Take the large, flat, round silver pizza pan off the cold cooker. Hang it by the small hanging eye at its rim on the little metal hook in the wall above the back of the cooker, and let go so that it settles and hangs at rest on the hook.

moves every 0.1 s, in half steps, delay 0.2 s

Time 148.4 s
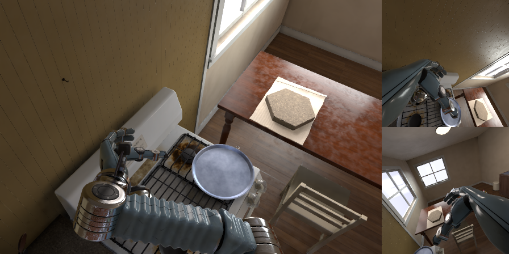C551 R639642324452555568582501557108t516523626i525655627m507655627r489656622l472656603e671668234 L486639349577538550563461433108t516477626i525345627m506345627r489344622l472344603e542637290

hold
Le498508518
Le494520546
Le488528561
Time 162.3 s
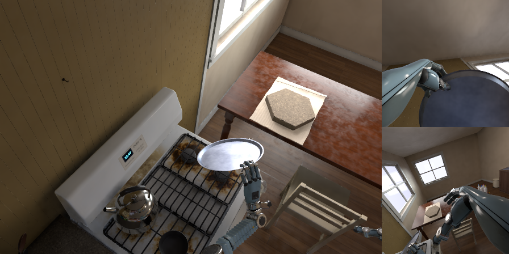C551 R640679325452555568582501557108t516523626i525655627m507655627r489656622l472656603e672714252 L589780422467511594504599489000t520414624i525398625m507402627r488401622l480434584e550801326

R499482496e493490513 L500478498r501500500e500482500
R497466495e490480518 L498462498504500501500r502499500e500464500
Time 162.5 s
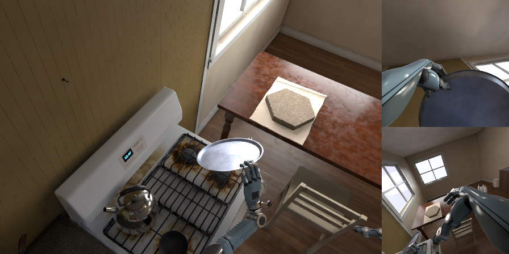C551 R639679325452555568582501557108t516523626i525655627m507655627r489656622l472656603e672714252 L589780422466511593503599490000t520414624i525398625m507402627r488401622l480434584e550801326

R497452495e486468517 L497448495e498454500
R499454496e489466514 L499452496e498454500
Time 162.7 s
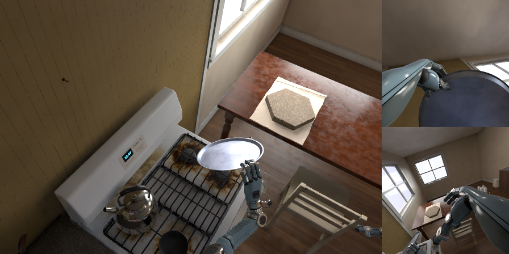C551 R639676324451555568582501557108t516523626i525655627m507655627r489656622l472656603e671713253 L589777423466511593503599490000t520414624i525398625m507402627r488400622l480434584e550799326

R500462498e492470508 L500460498r500502500e502456498
R500466500e494472507 L500464500r499503500e502458498
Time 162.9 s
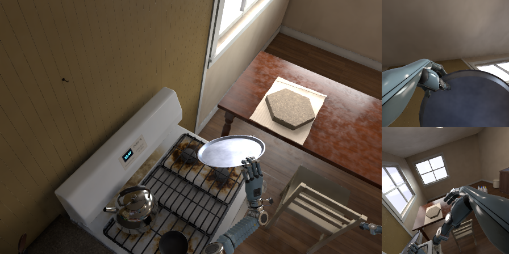C551 R639670324451555568582501558108t516523626i525655627m507655627r489656622l472656603e669709255 L589772422466511594504599490000t520414624i525398625m508401627r490399623l480434584e550794326

R500468500e494474509 L500464498r498504500e502460498
R498468498e496474509 L498464498e503460497
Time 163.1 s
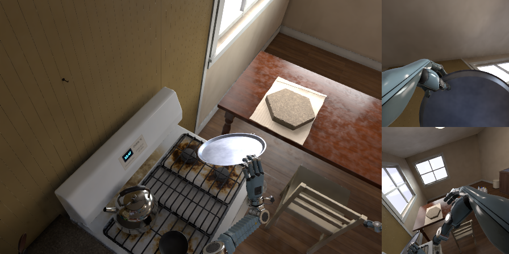C551 R639666324451555568582501557108t516523626i525655627m507655627r489656622l472656603e668705256 L589768422466511594503599490000t520414624i525398625m508401627r490400623l480434584e550790326

R498466498e496474509 L498466498e503458497
R500468498e493476513 L500466498e505458497
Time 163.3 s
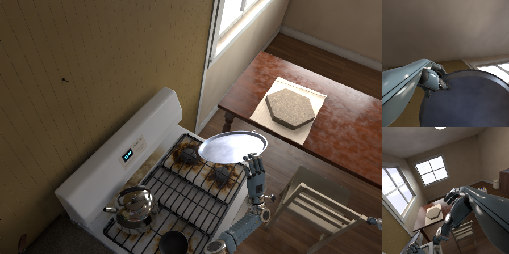C551 R639664324451555568582501557108t516523626i525655627m507655627r489656622l472656603e667702257 L589765422466511594504599490000t520414624i525398625m507402627r489401623l480434584e550785326

R500478500e495484515 L500476498e509460496
R500492500e497496514 Le509472498
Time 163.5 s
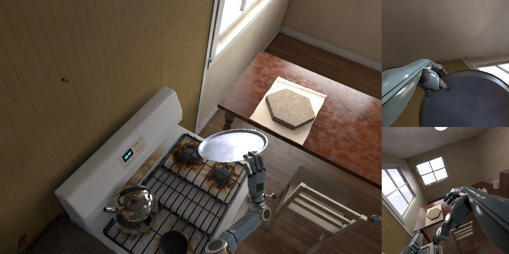C551 R639659324451555568582501558108t516523626i525655627m507655627r489656622l472656603e667699258 L589760422466510594503599490000t520414624i525398625m507402627r488401623l480434584e551781325

hold
hold
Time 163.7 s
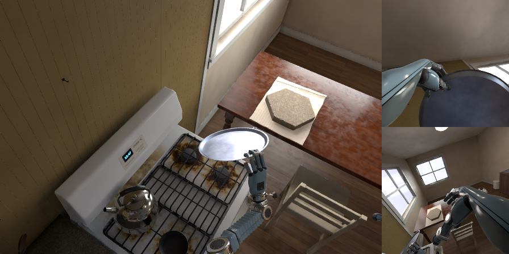C551 R639657324451555568582501558108t516523626i525655627m507655627r489656622l472656603e666697259 L589759423466511594503599490000t520414624i525398625m507402627r488401623l480434584e552776325

hold
hold
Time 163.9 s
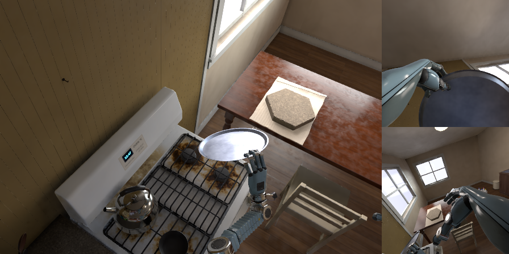C551 R640657325452555568582501557108t516523626i525655627m507655627r489656622l472656603e666698260 L589759423466511594504599490000t520414624i525398625m507402627r488401623l480434584e552775325

L480482496507504495500
L458468495511506488500
